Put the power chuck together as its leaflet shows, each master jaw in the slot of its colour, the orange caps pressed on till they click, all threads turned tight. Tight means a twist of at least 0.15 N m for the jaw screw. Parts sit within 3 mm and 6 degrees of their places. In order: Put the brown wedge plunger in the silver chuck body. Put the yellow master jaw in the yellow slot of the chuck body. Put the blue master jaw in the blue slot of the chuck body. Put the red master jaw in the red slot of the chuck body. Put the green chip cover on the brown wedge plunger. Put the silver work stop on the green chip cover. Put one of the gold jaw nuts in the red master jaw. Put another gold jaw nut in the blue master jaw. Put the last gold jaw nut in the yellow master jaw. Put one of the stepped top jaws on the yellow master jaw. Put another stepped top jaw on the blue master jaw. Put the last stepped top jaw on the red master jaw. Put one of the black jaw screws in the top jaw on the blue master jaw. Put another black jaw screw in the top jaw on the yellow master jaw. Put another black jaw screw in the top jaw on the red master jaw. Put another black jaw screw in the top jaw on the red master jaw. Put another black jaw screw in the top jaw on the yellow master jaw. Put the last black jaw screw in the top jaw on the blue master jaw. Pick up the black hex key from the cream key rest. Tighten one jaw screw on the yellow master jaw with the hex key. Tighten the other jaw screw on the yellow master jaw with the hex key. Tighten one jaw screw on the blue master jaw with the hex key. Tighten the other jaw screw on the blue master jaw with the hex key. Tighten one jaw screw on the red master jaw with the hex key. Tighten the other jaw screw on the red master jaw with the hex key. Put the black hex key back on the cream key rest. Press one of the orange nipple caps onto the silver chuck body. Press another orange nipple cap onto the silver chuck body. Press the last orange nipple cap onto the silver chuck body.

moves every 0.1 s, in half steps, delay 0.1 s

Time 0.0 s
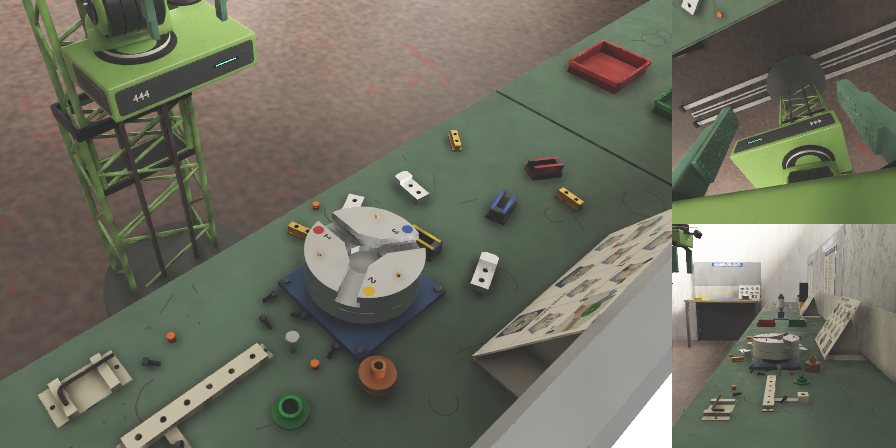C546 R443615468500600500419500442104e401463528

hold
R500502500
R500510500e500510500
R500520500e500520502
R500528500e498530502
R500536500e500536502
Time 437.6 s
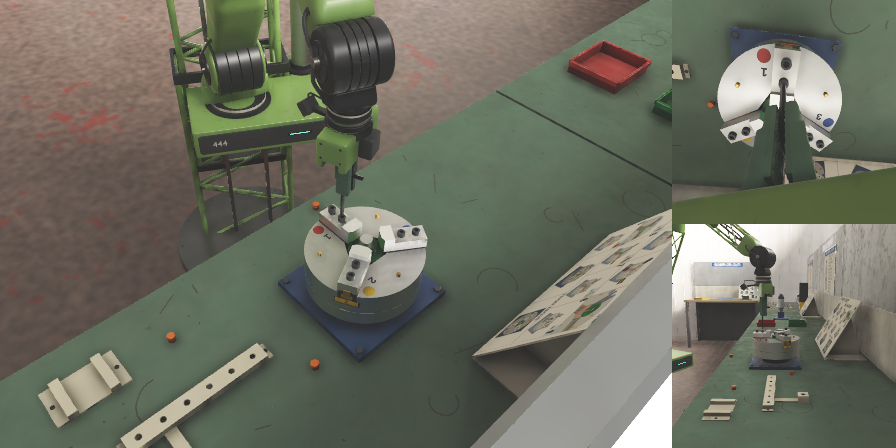C546 R506663423500600500537500593006e466540514

R502500502500418500500
R499500504500418500500
R499500504500420500500
R500500502500420500500
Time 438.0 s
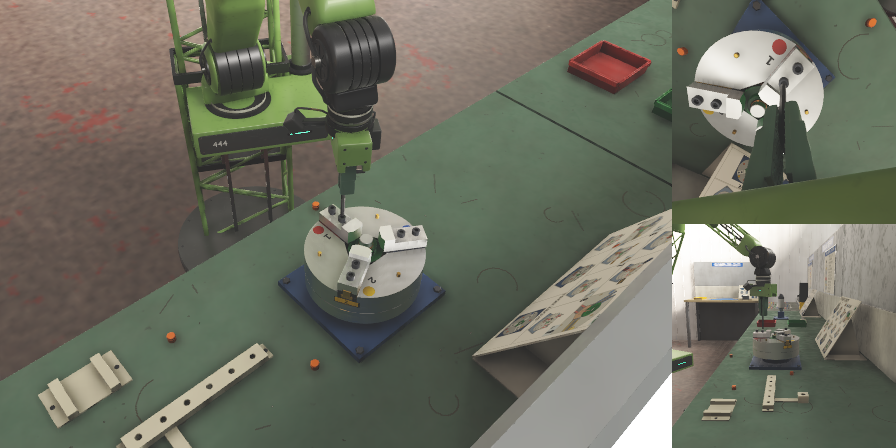C546 R506663423500600500477500597006e466539514

R500500502500418500500
R500500502500418500500
R498498502500418500500
R498498502500420500500
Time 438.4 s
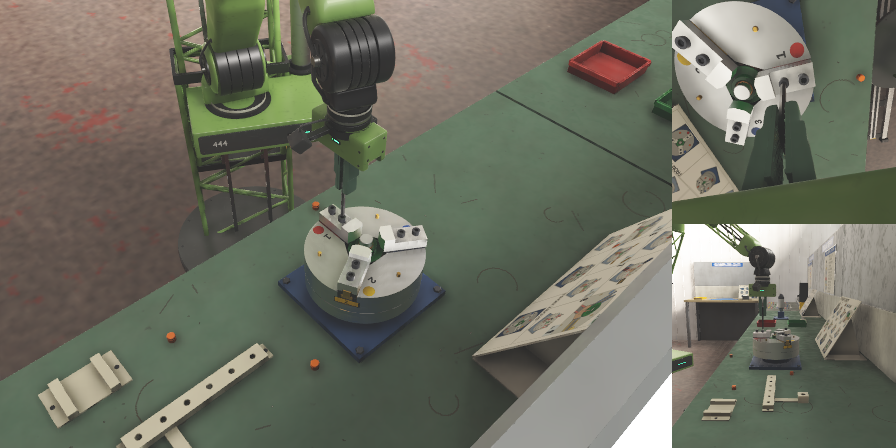C546 R506663424500600500426500567006e466539514

R498500502500420500500
R498500502500418500500
R498500500500418500500
R496500499500418500500
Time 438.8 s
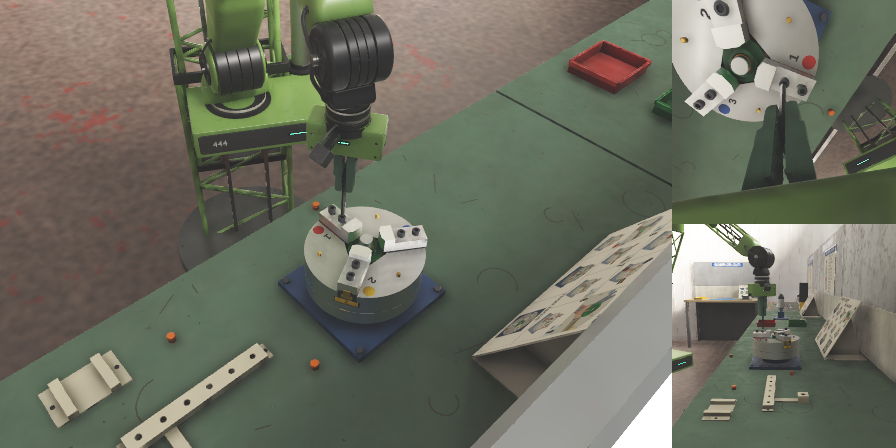C546 R506663424500600500401500513006e466539515

R496500499500418500500
R498500500500420500500
R498498500500420500500
R496498499500418500500
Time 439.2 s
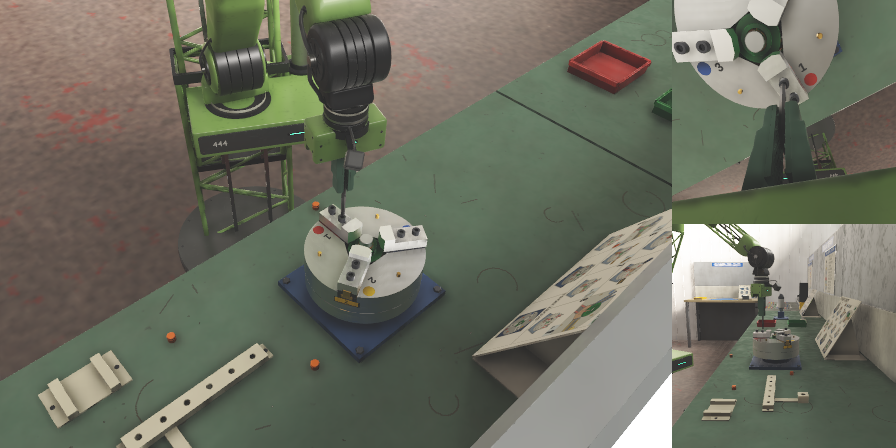C546 R505663424500600500411500454006e466539515

R496500497500418500500
R498500498500420500500
R498500498500420500500
R498500498500418500500
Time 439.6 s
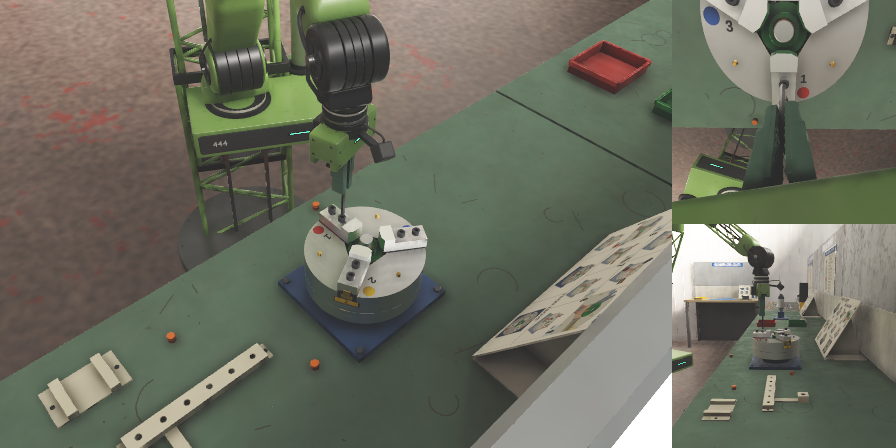C546 R505663424500600500453500412006e465539514

R498500498500418500500
R501500496500418500500
R500500498500418500500
R500502498500420500500
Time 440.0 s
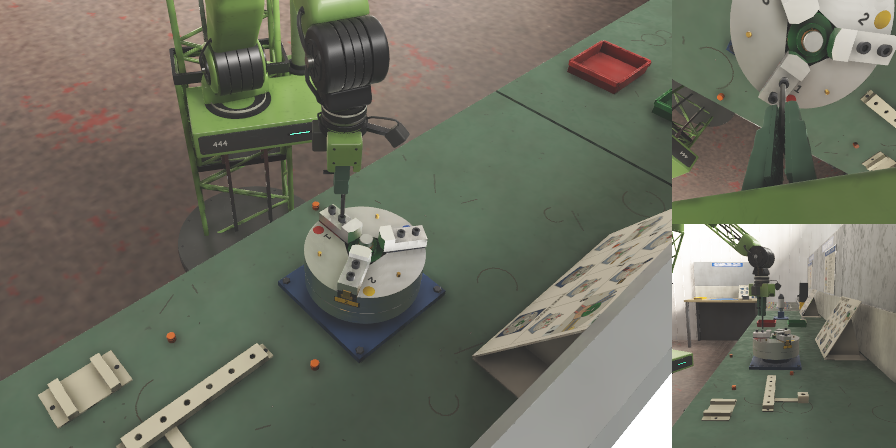C546 R504662423500600500512500401006e466539514

R500500498500420500500
R501500496500418500500
R502500498500418500500
R502500498500420500500
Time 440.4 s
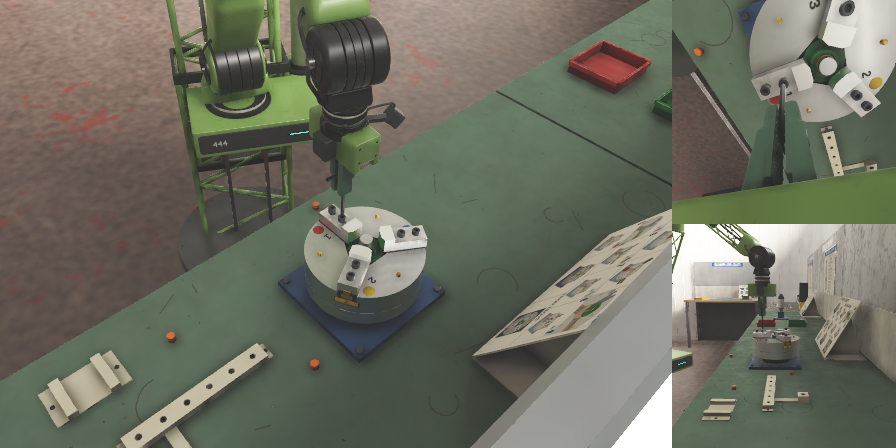C546 R505663423500600501567501425006e466540513

R502502498500438500500
R500510498500468500500
R500514500
R500512500
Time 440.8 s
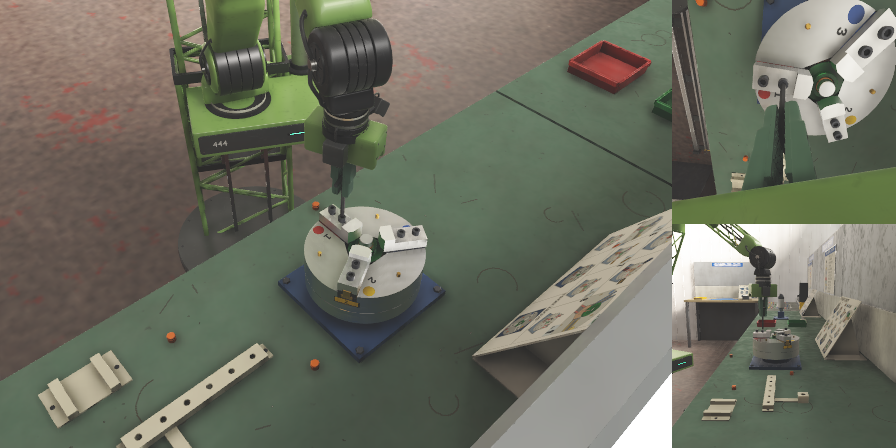C546 R505663422500600500592501461006e466540513

R500508500
hold
hold
R500500502500534500500
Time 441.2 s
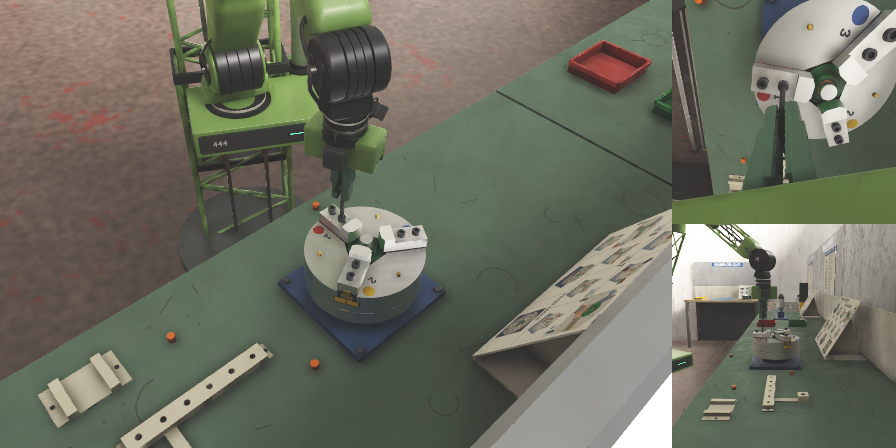C546 R505665422500600500592500461006e467540512

R498500502500570500500
R498500502500584500500
R498500502500584500500
R499500504500582500500
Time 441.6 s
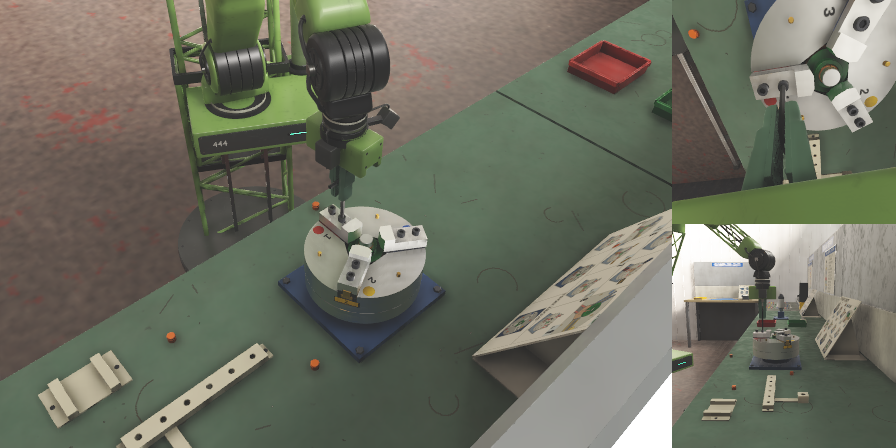C546 R504665423500600500569500428006e466540512

R499500504500582500500
R500500502500582500500
R500500502500580500500
R502500502500580500500
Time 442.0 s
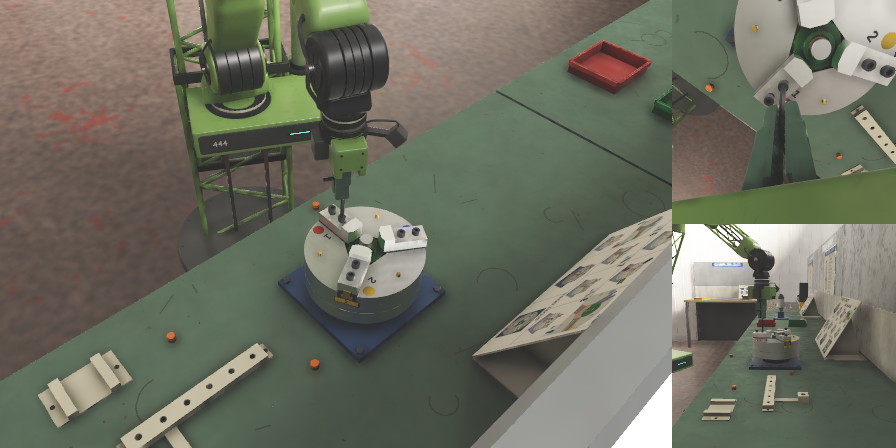C546 R504665423500600500515500401006e466540513

R501500504500580500500
R502500502500580500500
R502500502500582498500
R502500502500582498500
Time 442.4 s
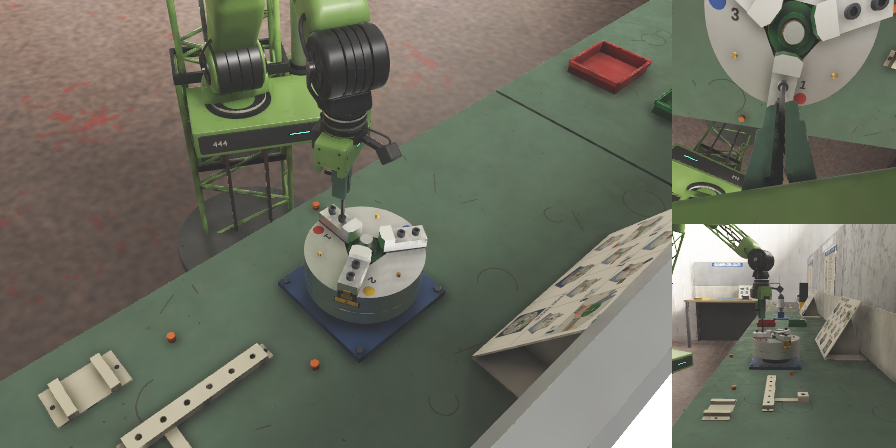C546 R504665424500600500457500410006e466540513

R504500503500580500500
R504500503500580500500
R504500501500580500500
R502500500500580498500
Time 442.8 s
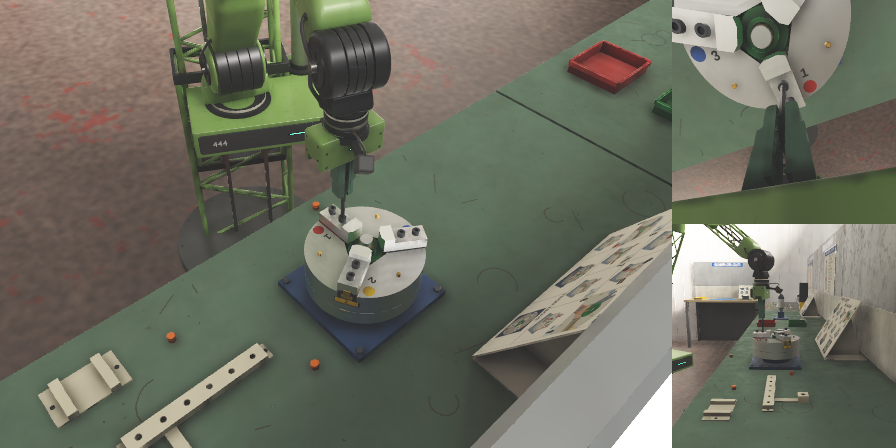C546 R505665424500600500413500451006e466540514

R504500499500582498500
R504500499500582500500
R504500499500580500500
R502500498498580500500
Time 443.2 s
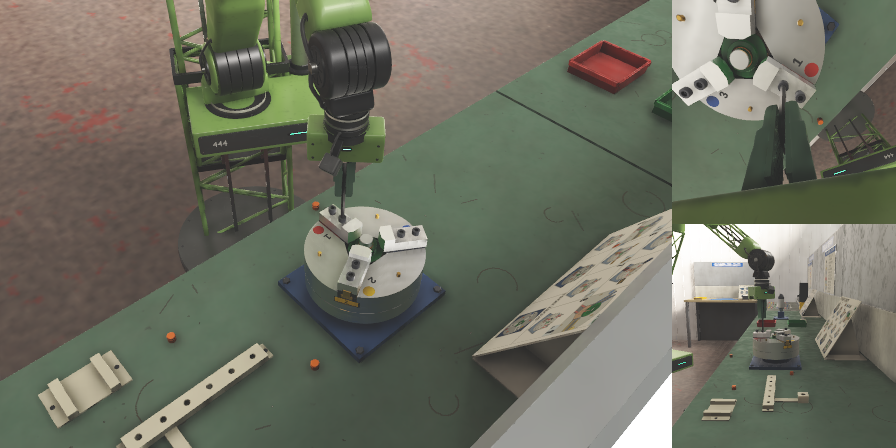C546 R506665424500600500400500509006e467540513

R502500498498580498500
R502500498500580500500
R503500496500580500500
R503500496500582500500
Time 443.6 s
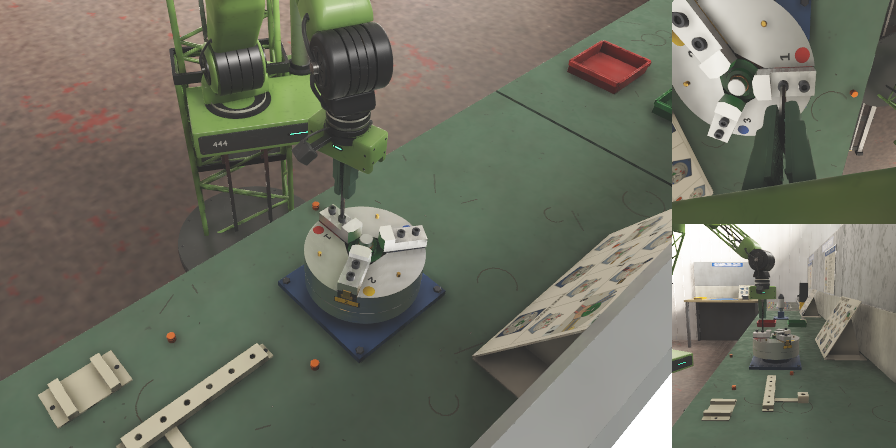C546 R506665424500600500423500563006e467540513

R503500496498582500500
R501500496498580500500
R500500498500580500500
R501500496500580500500
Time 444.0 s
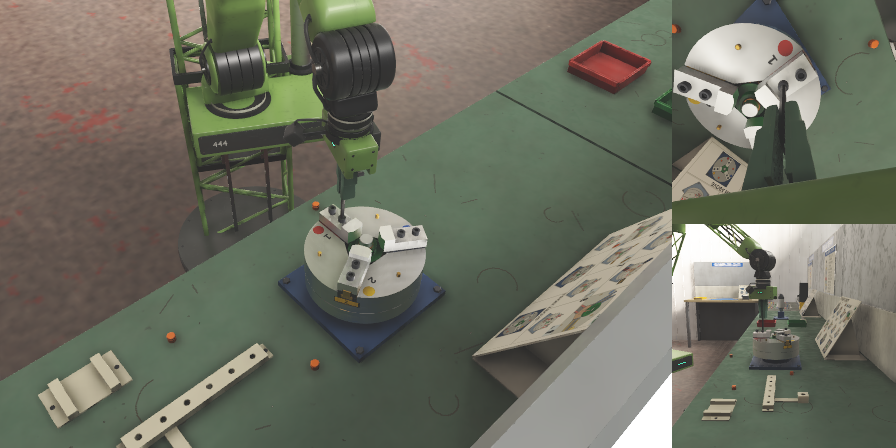C546 R506665423500600500472500596006e467540513

R501500496498580500500
R498500498498582500500
R498500498500584500500
R498500498500584500500
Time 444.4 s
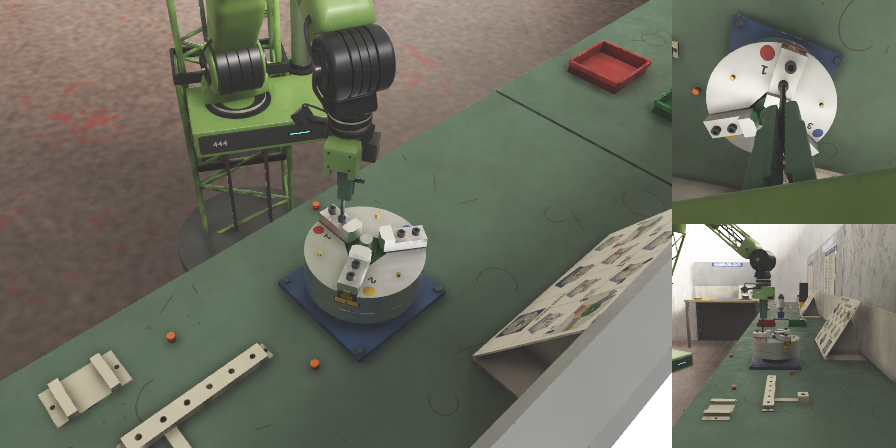C546 R506665423500600500532500595006e467540512

R498500498500584500500
R498498498498572500500
R498496500500534500500
R500490500500500500500
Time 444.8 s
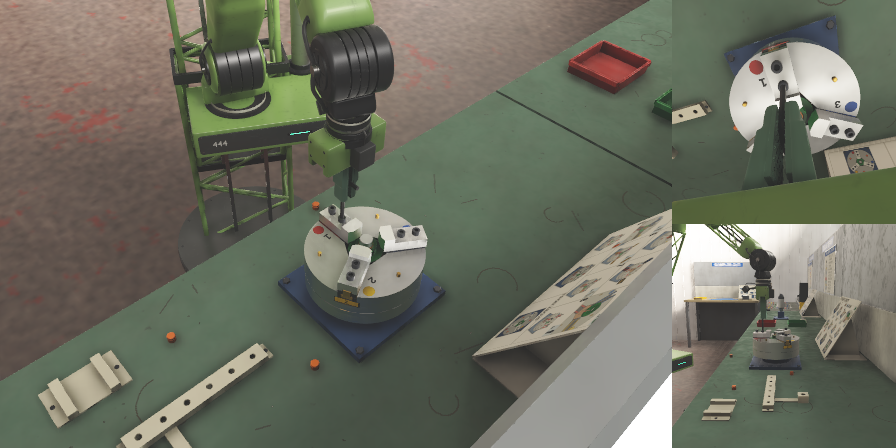C546 R506665422500600500579500561006e467540512

R500486500
R500486500500486500500
R500494500500458500500
R502498500500432500500
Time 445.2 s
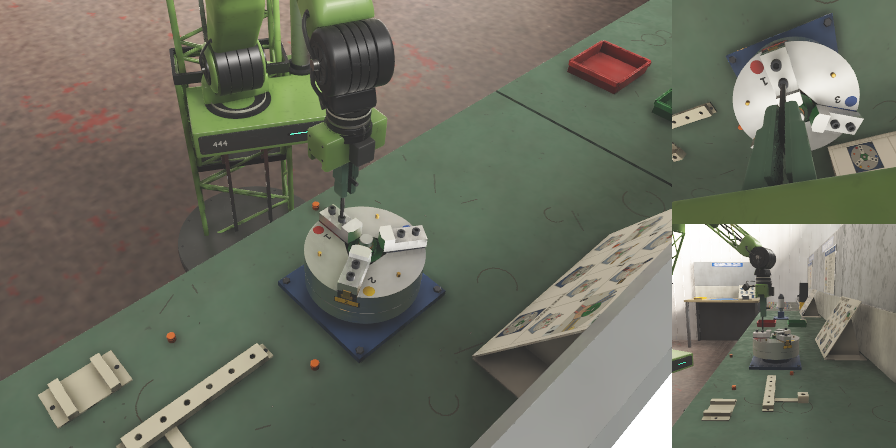C546 R506663422500600500578500563006e466540513

R504500503500422500500
R502500502500420500500
R502500502500418500500
R501500504500418500500
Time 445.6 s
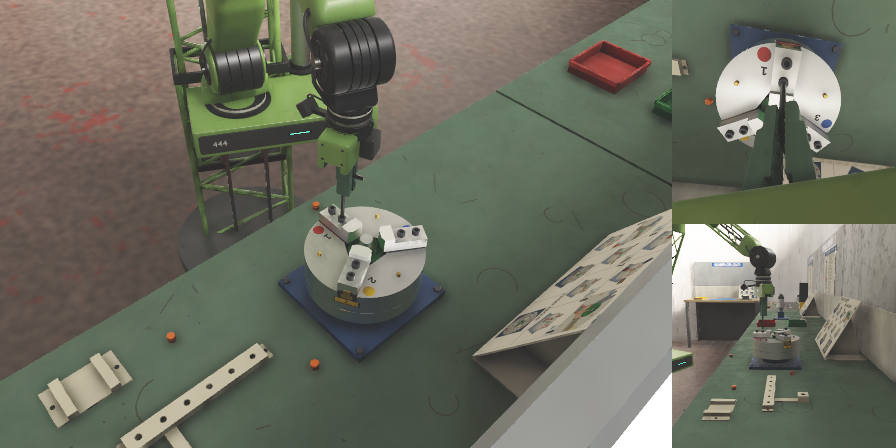C546 R506663423500600500534500594006e467540514

R501500504500420500500
R500500502500420500500
R500500502500418500500
R499500504500418500500
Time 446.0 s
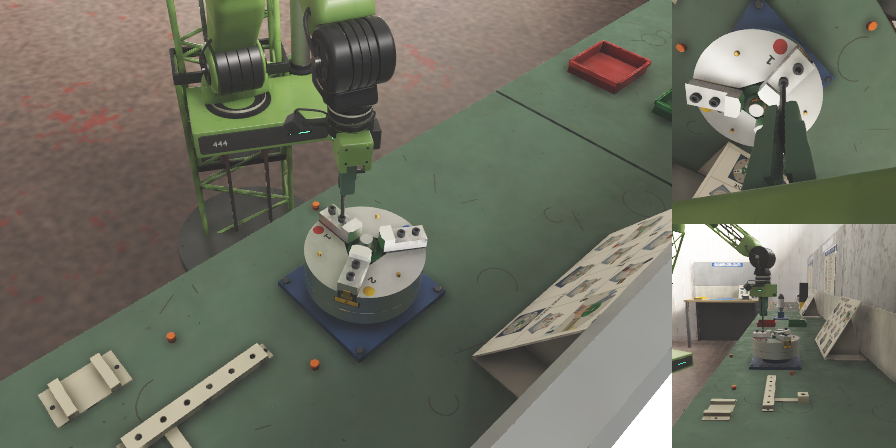C546 R506663423500600500474500597006e466540514

R497500504500420500500
R498500502500420500500
R498500502500418500500
R498500502500418500500
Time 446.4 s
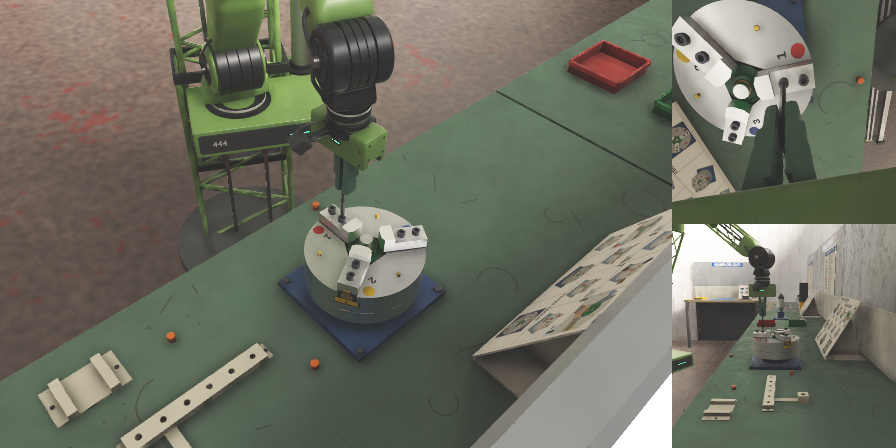C546 R506663424500600500424500565006e466539514

R498498502500418500500
R498498500500418500500
R498500500500420500500
R498500500500420500500
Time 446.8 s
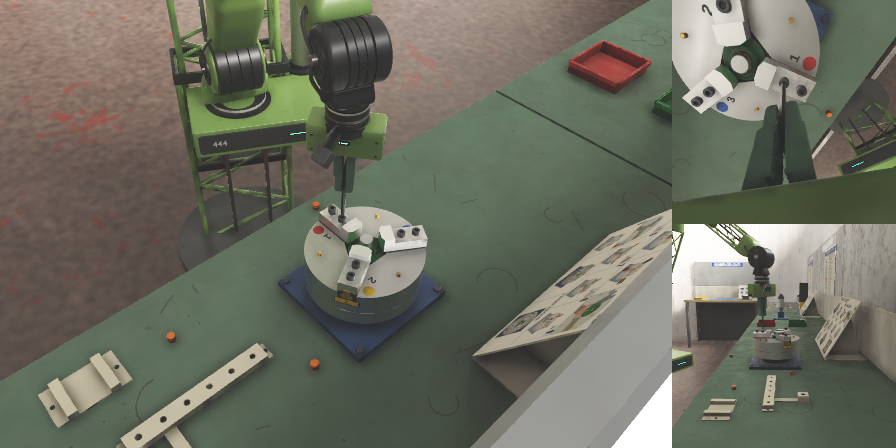C546 R506663424501600500400501509006e466539515

R496500499500418500500
R496500499500418500500
R496500499500420500500
R498500500500420500500
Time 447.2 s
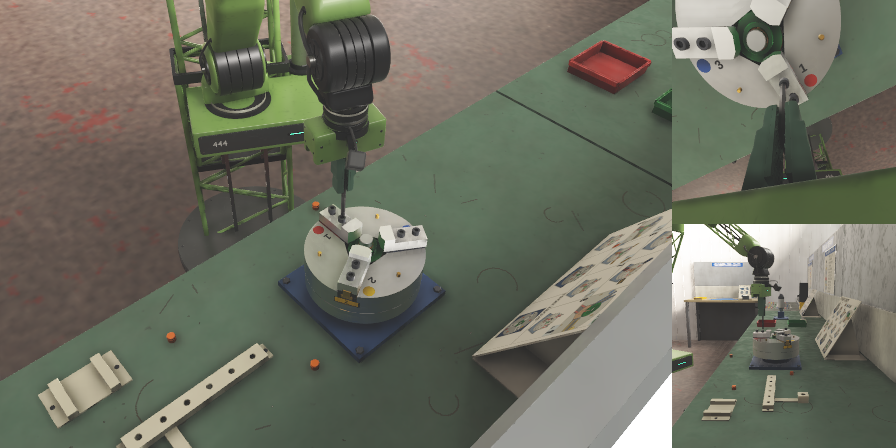C546 R505663424501600500413501451006e466539514

R498500498500418500500
R499500496500418500500
R498498498498418500500
R498500498498418500500
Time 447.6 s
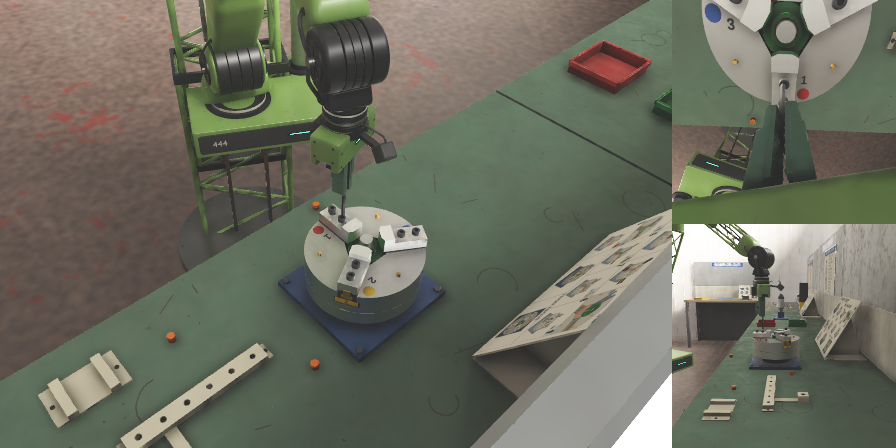C546 R505663424500600501456501410006e466539514

R498500498500420500500
R501500496500420502500
R500500498500418500500
R500500498500418500500
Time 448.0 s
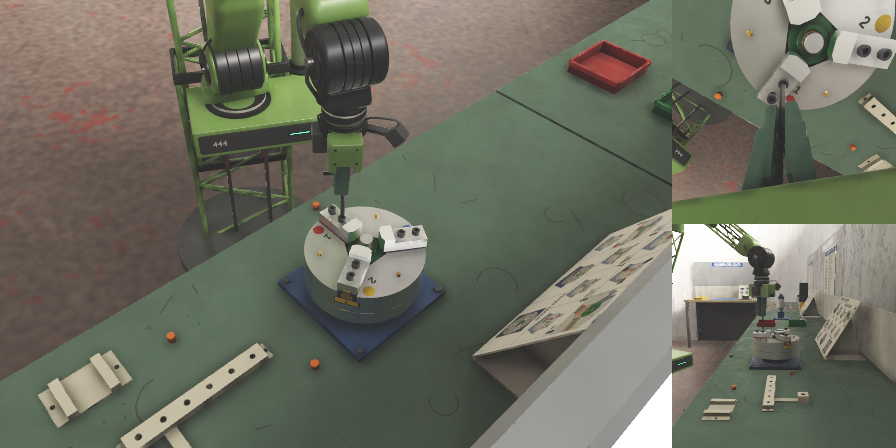C546 R504663423500600500515500401006e466539514

R501500496500420500500
R502500498500420500500
R502500498500418500500
R500500498500418500500
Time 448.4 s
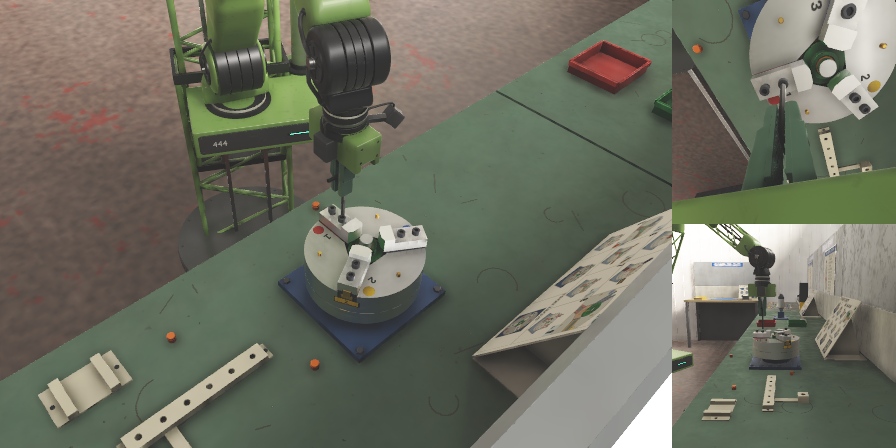C546 R505663423500600500569500428006e466540513

R500504498500442500500
R500512500500476500500
R500514500
R500512500
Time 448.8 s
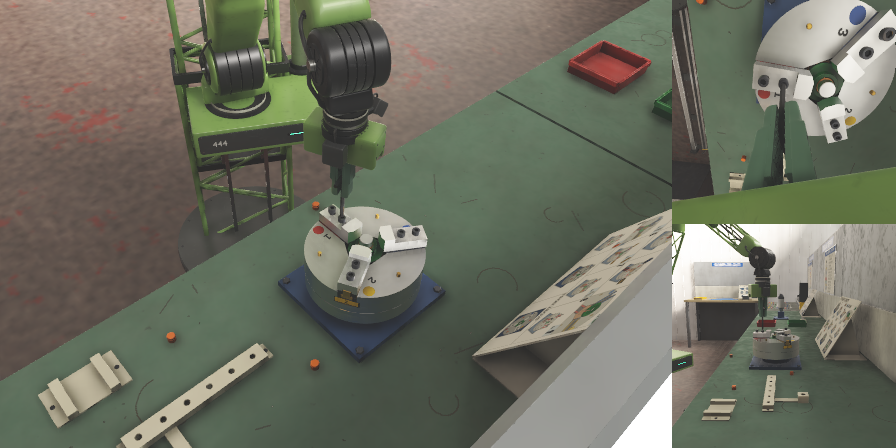C546 R505664422500600500592500461006e466540513

R500506500
hold
hold
R500500502500534500500
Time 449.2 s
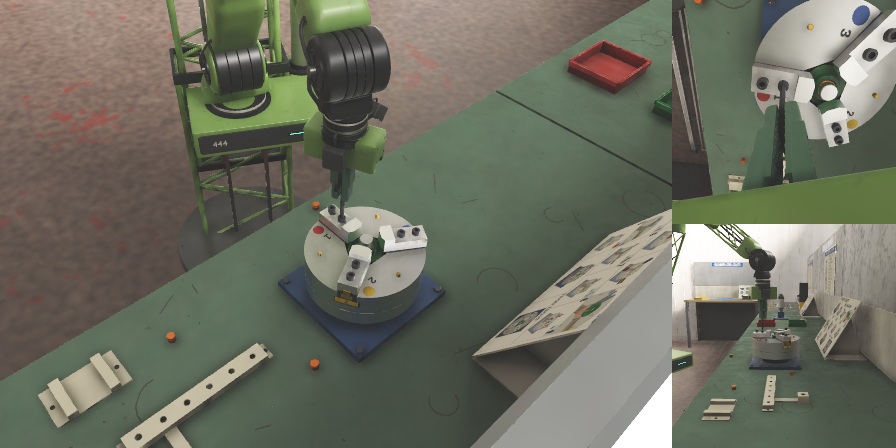C546 R505665422500600500592500461006e466540512

R498500502500570500500
R498500502500582500500
R500500502500582500500
R500500502500580500500
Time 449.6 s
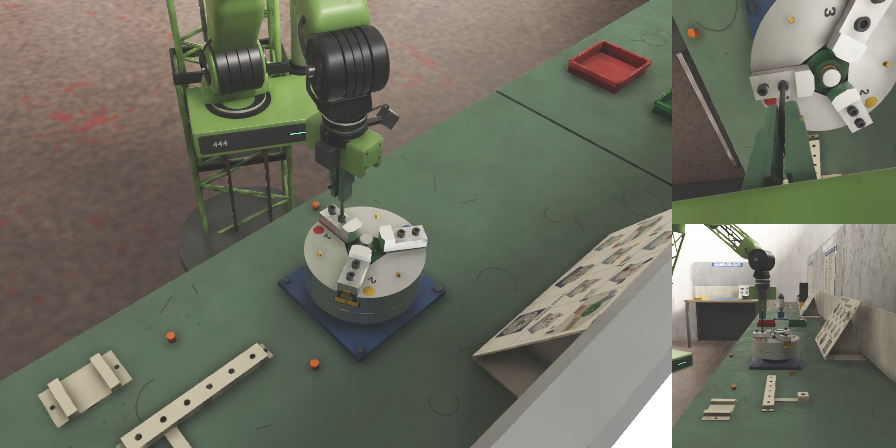C546 R504665423500600500570500428006e466540512

R499500504500580500500
R499500504500580500500
R499500504500580500500
R502500502502582500500
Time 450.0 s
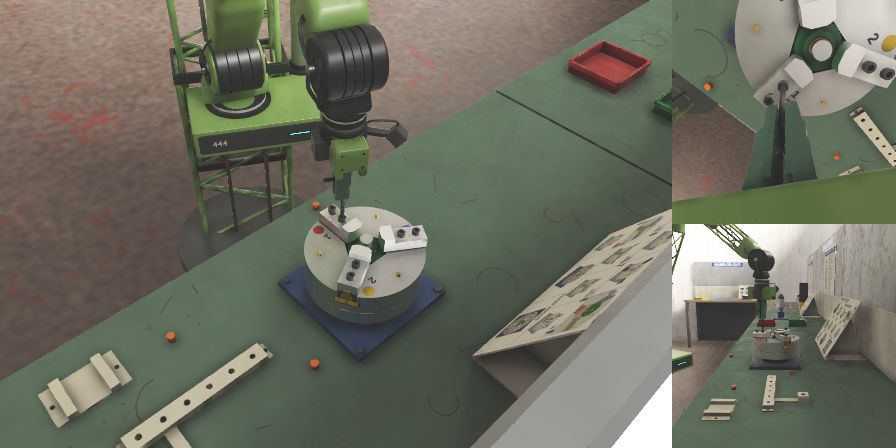C546 R504665423500600500517500401006e466540513

R502500502502582498500
R502500502500580500500
R502500502500580500500
R504500503500580500500
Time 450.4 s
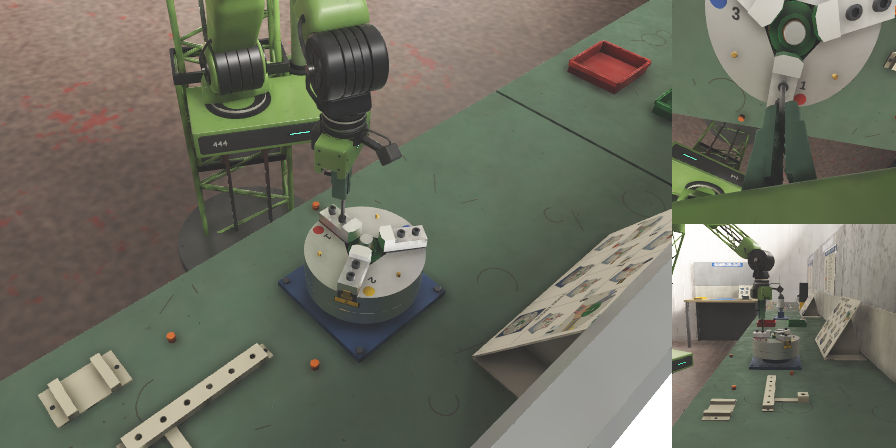C546 R504665424500600500458500409006e466540513

R502500502500582500500
R502500502500582498500
R502500500500580498500
R504500501500580500500
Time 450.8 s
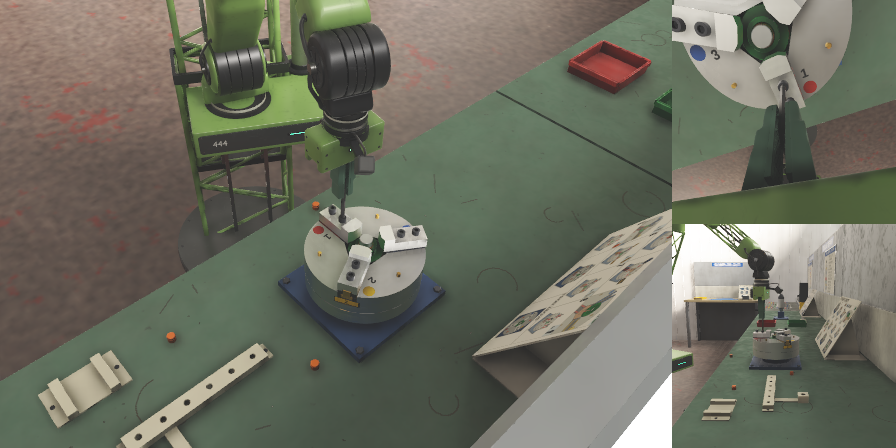C546 R505666424500600500414500449006e466540513

R504500501500580500500
R504500499500580500500
R504500499500582500500
R504500499500582500500
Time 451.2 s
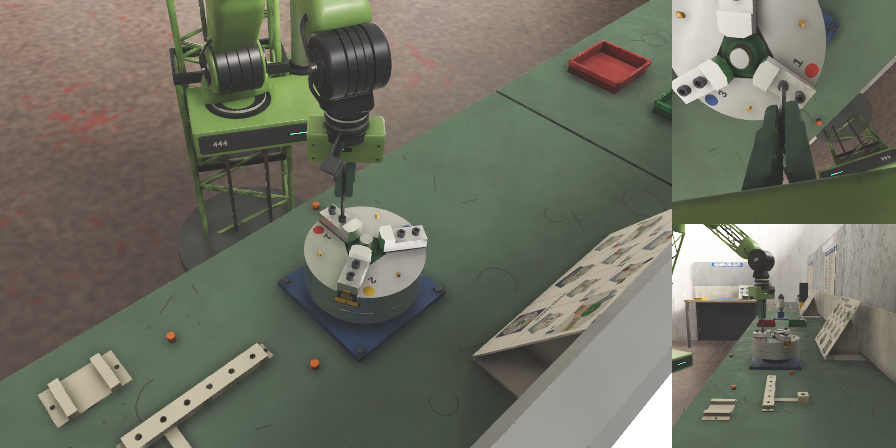C546 R505666424500600500400500507006e467540513

R502500498498580500500
R502500498498580500500
R503500496500580500500
R503500496500580500500
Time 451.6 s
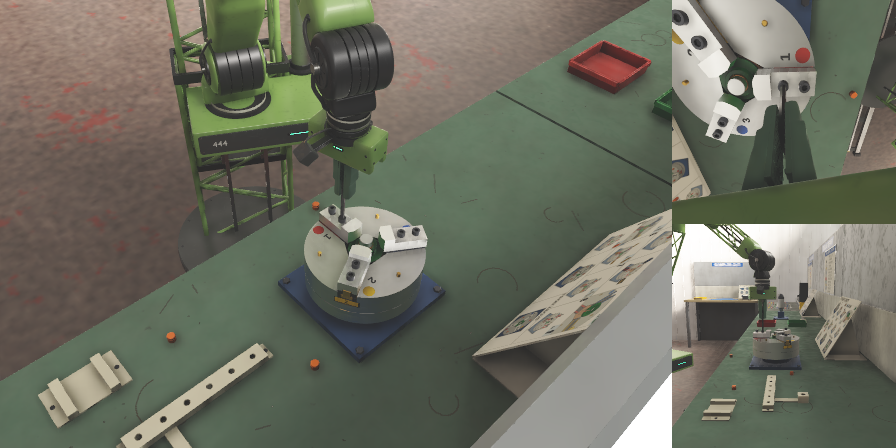C546 R506666424500600500422500562006e467540513

R501500496498582500500
R500500498498582500500
R501500496498580500500
R501500496500580500500
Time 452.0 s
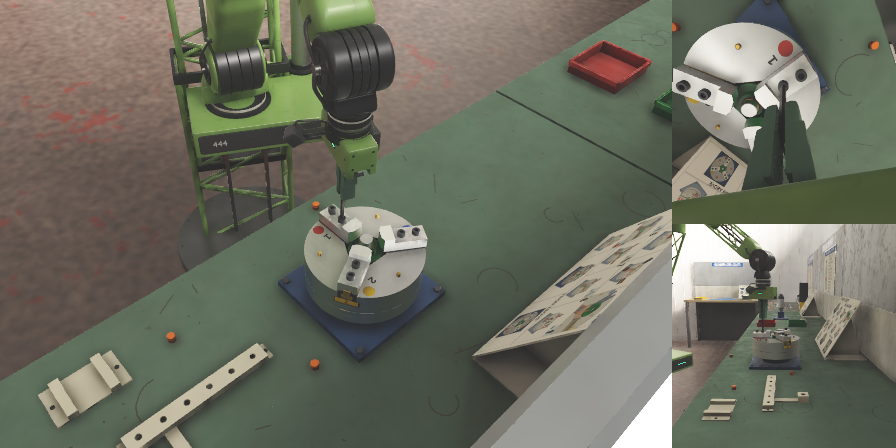C546 R506666423500600500471500596006e467540513

R501500496500580500500
R498500498500582500500
R498500498498582500500
R498500498498580500500
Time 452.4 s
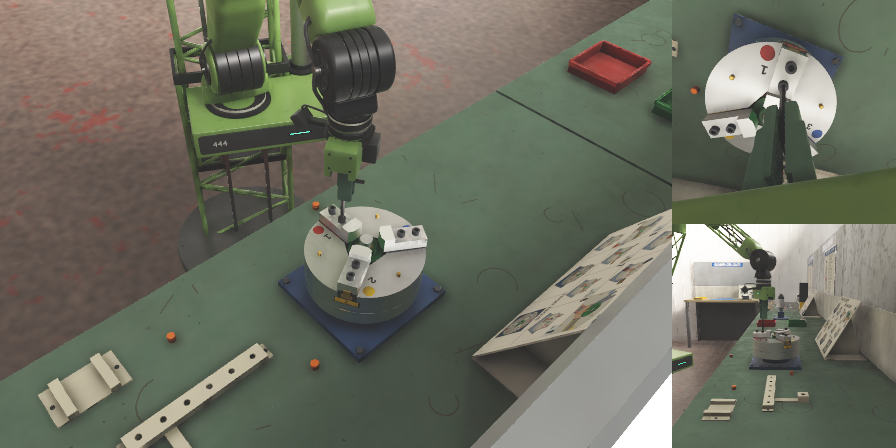C546 R506666423500600500530500595006e467540512

R498500498500582500500
R498500498500578500500
R498496500
R500492500500504500500
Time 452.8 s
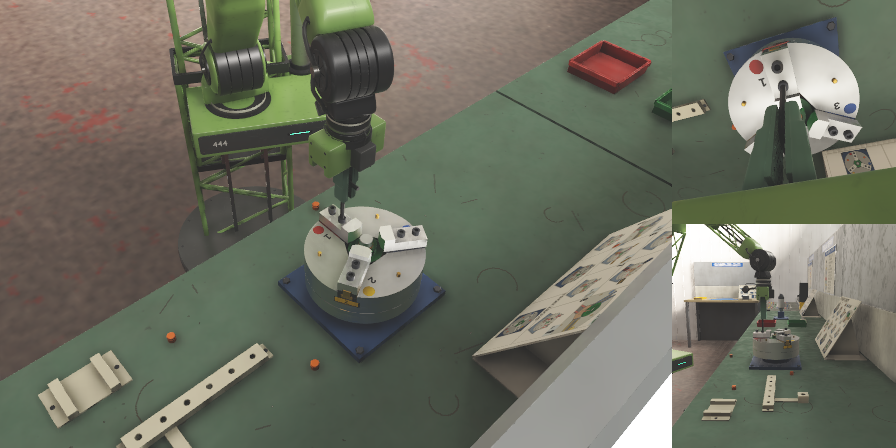C546 R506666422500600500579500562006e467540512

R500486500500492500500
R500486500500490500500
R500492500500466500500
R502498500500436500500
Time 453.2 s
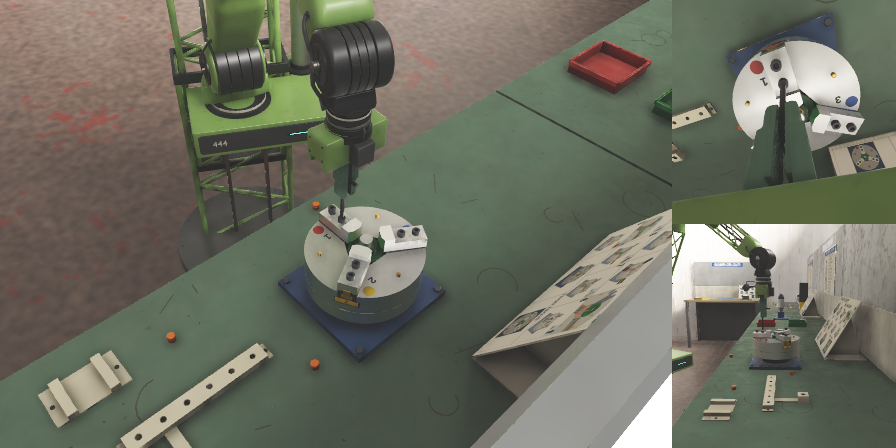C546 R506663422500600500579500562006e466540513

R502500502500422500500
R501500504500420500500
R502500502500418500500
R502500502500418500500
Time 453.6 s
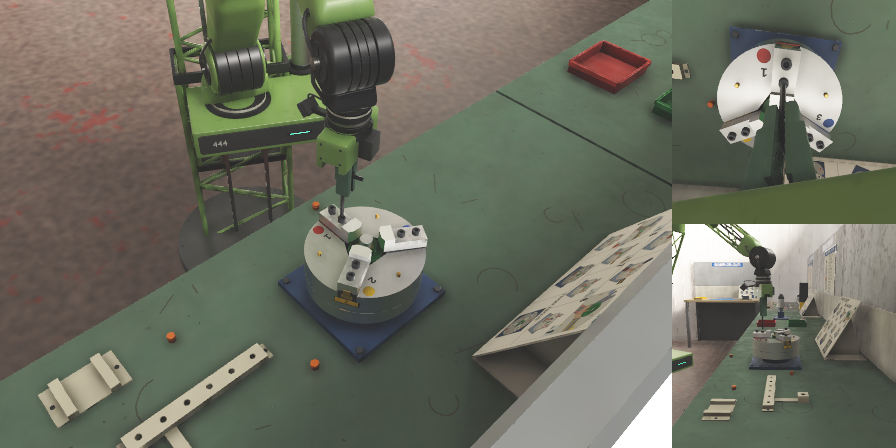C546 R506663423500600500537500593006e466540514

R502500502500420500500
R500500502500420500500
R500500502500418500500
R499500504500418500500
